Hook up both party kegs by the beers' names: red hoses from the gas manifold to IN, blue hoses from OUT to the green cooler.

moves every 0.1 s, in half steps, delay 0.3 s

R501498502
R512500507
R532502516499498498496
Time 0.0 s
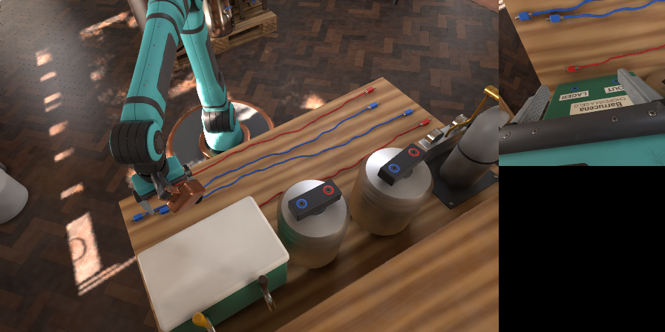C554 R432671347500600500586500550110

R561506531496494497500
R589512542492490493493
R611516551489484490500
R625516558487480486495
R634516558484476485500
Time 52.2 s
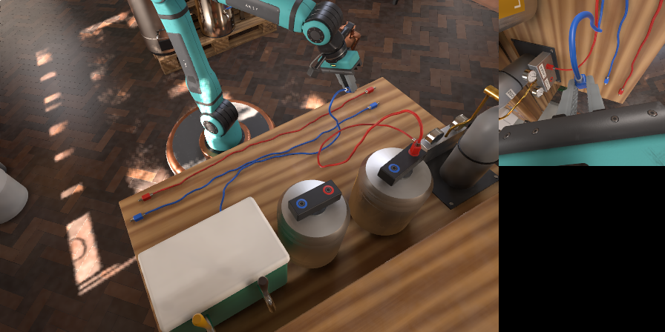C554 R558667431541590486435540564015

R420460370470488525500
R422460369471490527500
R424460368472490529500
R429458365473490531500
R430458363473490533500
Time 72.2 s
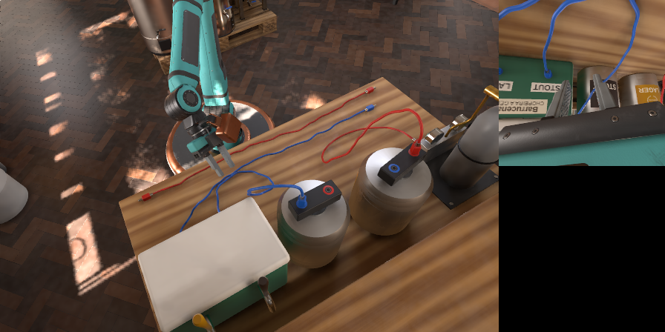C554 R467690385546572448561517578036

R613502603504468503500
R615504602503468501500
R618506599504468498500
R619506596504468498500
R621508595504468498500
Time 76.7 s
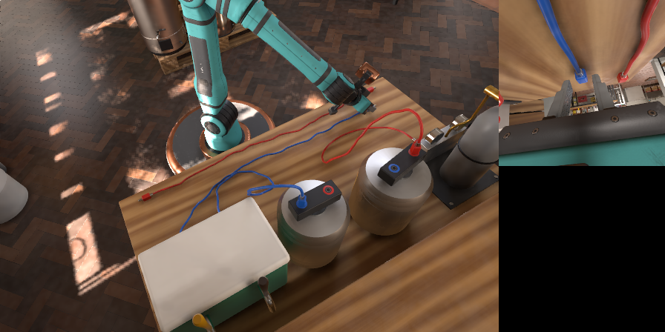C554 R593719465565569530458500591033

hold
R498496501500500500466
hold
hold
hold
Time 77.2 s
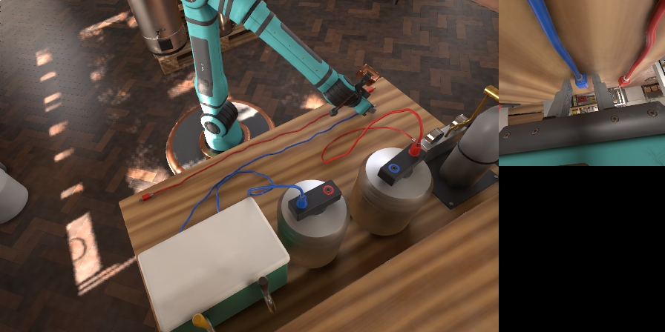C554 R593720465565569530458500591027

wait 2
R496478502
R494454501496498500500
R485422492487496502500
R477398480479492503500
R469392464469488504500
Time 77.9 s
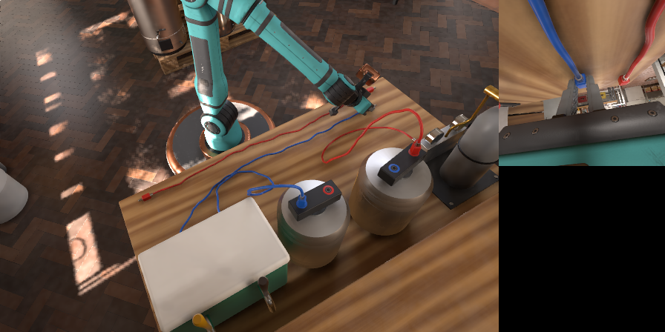C554 R593717465565570530457501590015

R464396448461486505500
R463410440457484507500
R462422434455484508500
R461430432454482511500
R458432431454482511500
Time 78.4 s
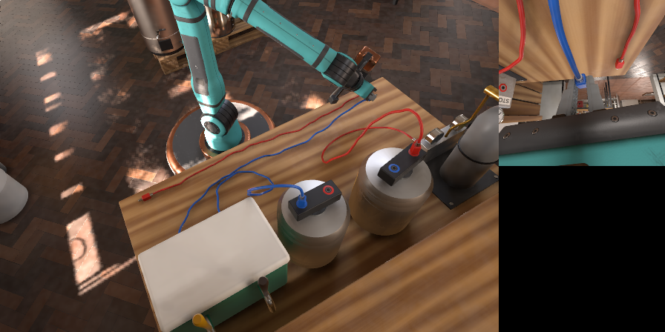C554 R588698458561577520450518585015

R457430428454480511500
R453428425457480512500
R451424421458478513500
R446422419458476513500
R443418417459476515500
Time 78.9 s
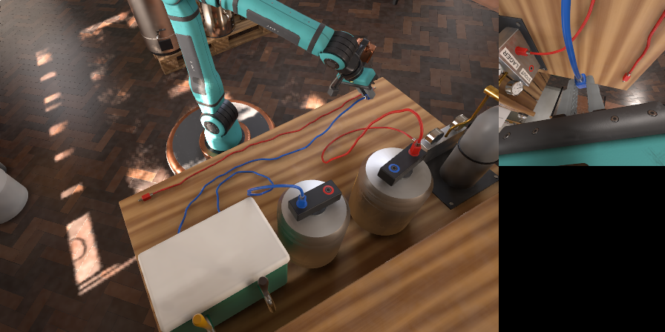C554 R580684444554584502437538568015

R441416413459474515500
R440412411461474516500
R436410408461472516500
R437410406462472518500
R443412403462472518500
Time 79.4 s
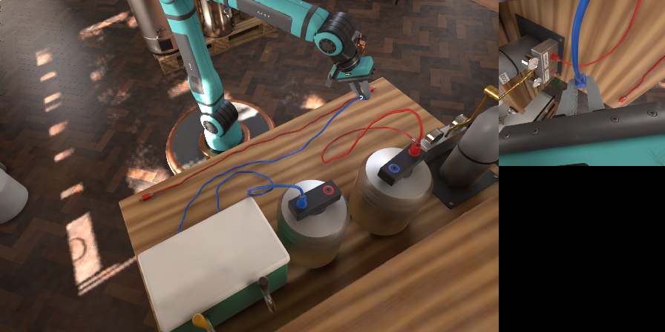C554 R569668426547587487423548543015

R453418401463472520500
R463426398463472520500
R474434395463472520500
R486440391463472520500
R498448388463472520500
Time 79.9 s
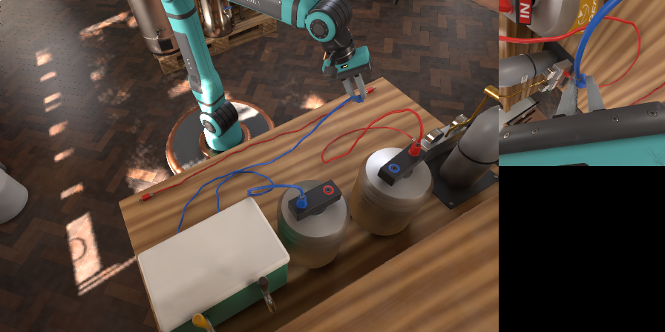C554 R558651406540588473412545514015

R508454387463472520500
R520462384463472520500
R530470382463472520500
R537478378461474521500
R542484378461474521500
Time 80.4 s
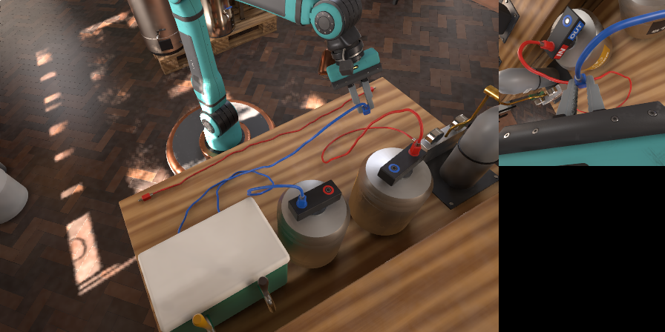C554 R558641384535584458406532486015

R543494382464476522500
R544506388466476521500
R537524405471480518500
R527536427476484516500
R516540455
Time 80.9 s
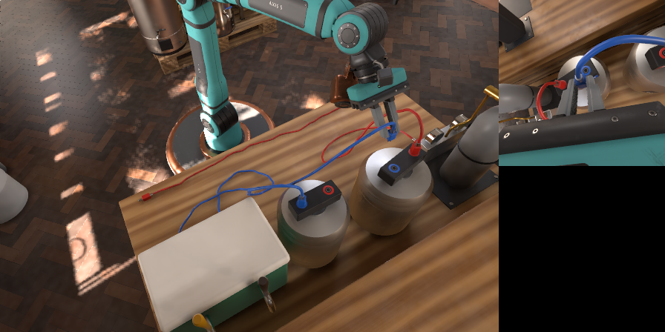C554 R566638359532577444408511463015

R509536476491496504500
R503522492
hold
hold
hold
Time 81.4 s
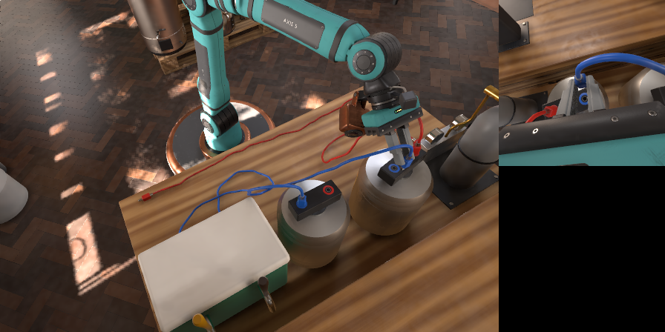C554 R570646349531572438410500456015

hold
R494504516
R492512530501498502500
R491520537
R491526533
R494526520
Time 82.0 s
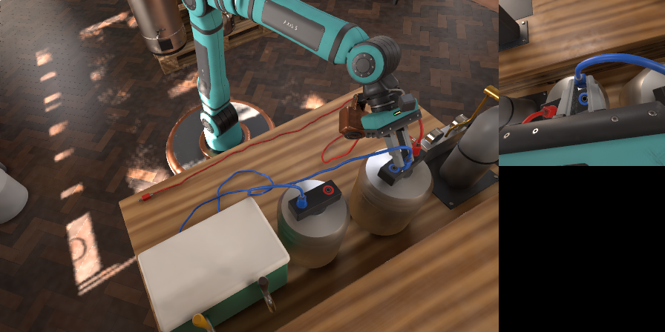C554 R570647350531572438410500456015

R496526511
R497524504
R498526501
R497528499
R499534498
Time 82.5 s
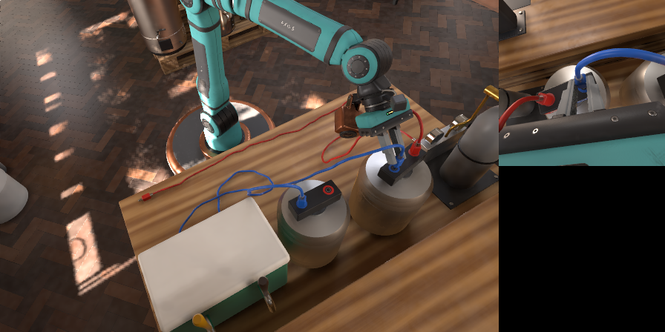C554 R569653355531572438411500455015

R501538497
R500542496
R500540496
hold
hold
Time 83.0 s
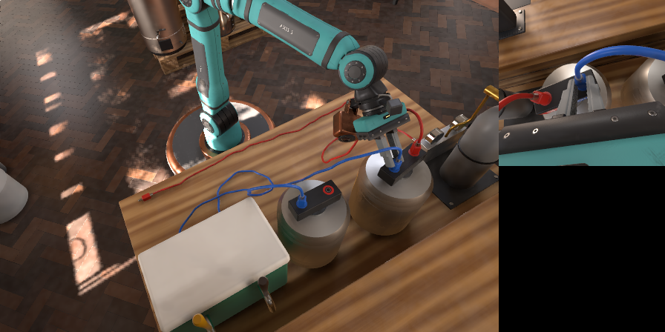C554 R569655355532571437411500455015

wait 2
R500522496
R499508498
R499500498
R498494501
R498492501
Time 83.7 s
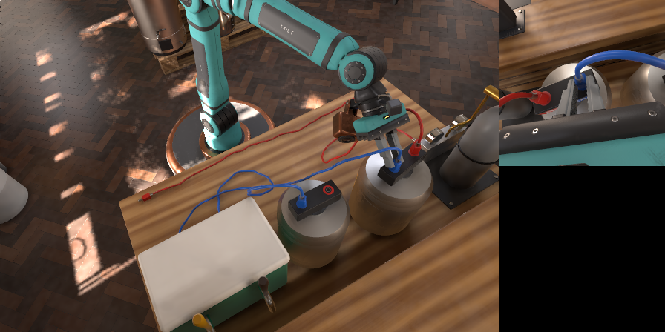C554 R569655355532570436411500455015

hold
hold
R496492502499500498521
hold
hold
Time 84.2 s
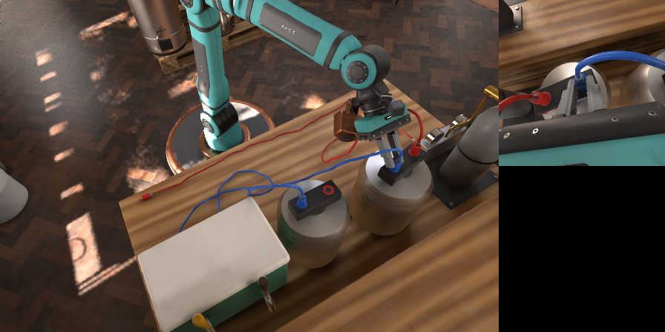C554 R569655355531573438411500455015

hold
R497496504
R492484515
R484468532502502499500
R471452560508506494500
R461446585515508489500
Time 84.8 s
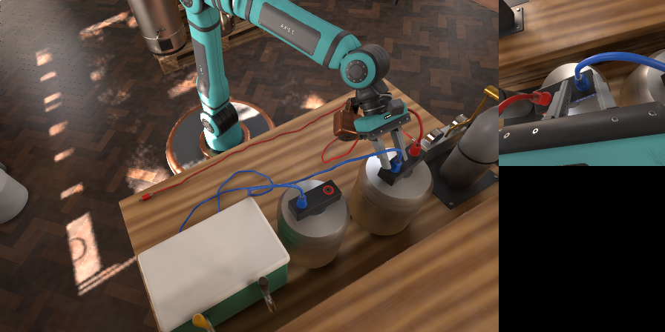C554 R569655355531572438411500455036

R454454604525514484500
R452468609532516478500
R457486605537520476500
R462500598540522477500
R469512592541522478500
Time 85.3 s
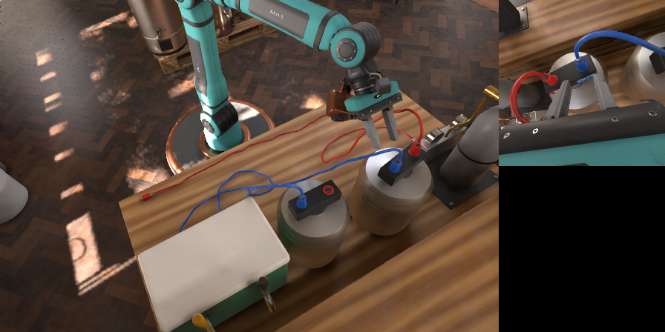C554 R564647367532575442409507459036

R475518592541522478500
R482526593541524478500
R490530596541524478500
R500538598542524480500
R510540599541524483500
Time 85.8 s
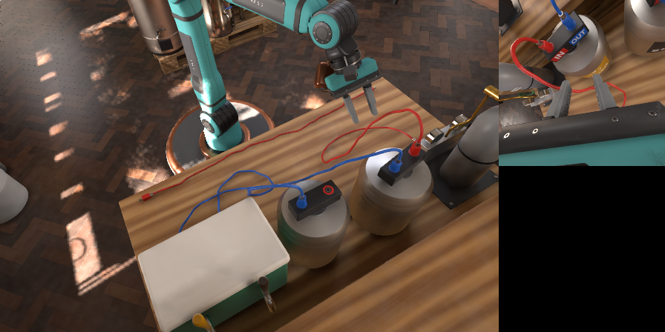C554 R556648389538583459407533481036

R520548603541524483500
R528552606541524485500
R537560611543524484500
R545564614543524484500
R551566615542524487500
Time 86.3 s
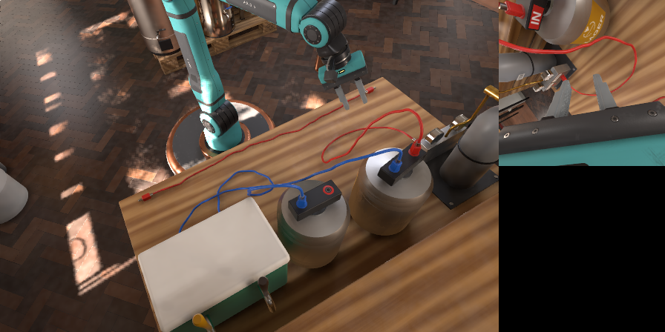C554 R557655407543587474411545506036

R553566616542524487497
R550564614543524488500
R546560611543524488500
R543556608545524487500
R540554607545524487500
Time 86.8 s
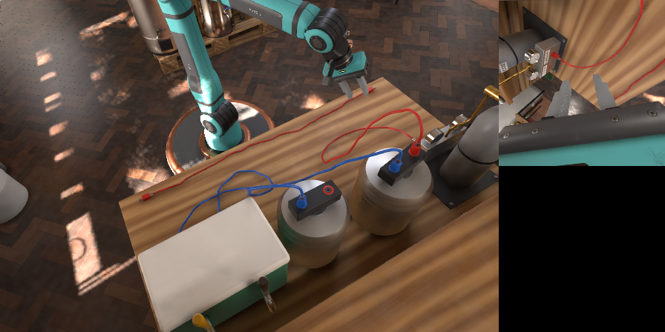C554 R566668429549587492420548535033

R536550604546524489500
R534546604544524490500
R530542601545522492500
R527540598545522492500
R526542596548520493500
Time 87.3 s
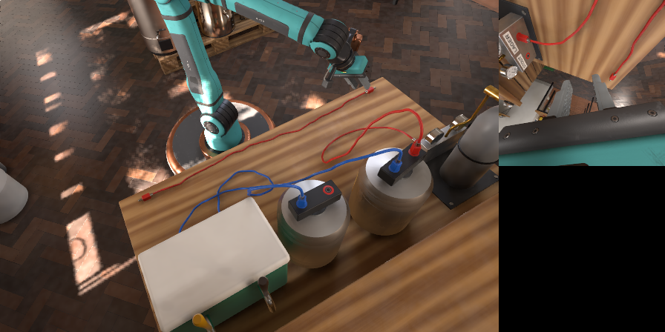C554 R575681453556582510433537564033

R527546598548520493500
R532554595546518494500
R538562588542518495500
R541568571534514497500
R538566553525510497500
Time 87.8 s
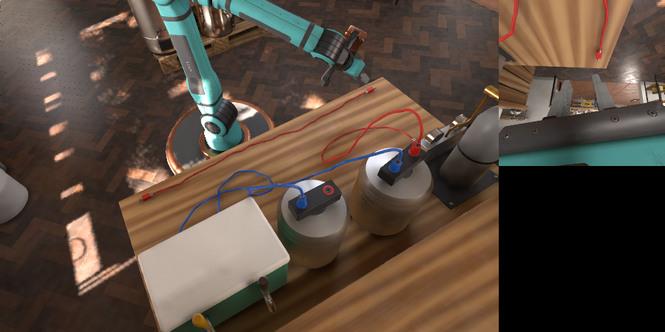C554 R581690473562574527446516582033

R532556534
R524540517508502498500
R512522507
hold
hold
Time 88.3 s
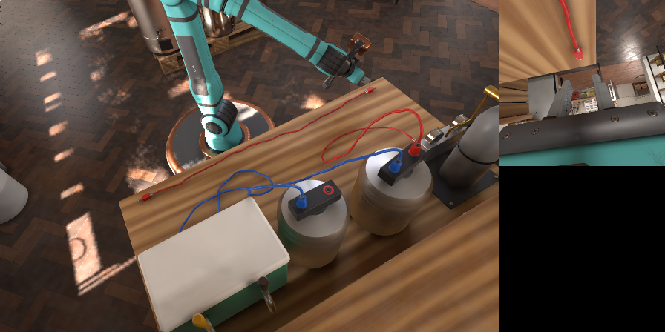C554 R588702485566567535453501588033

R498498501
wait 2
R507510506
R516524510
R528544513
R535556517499502498500
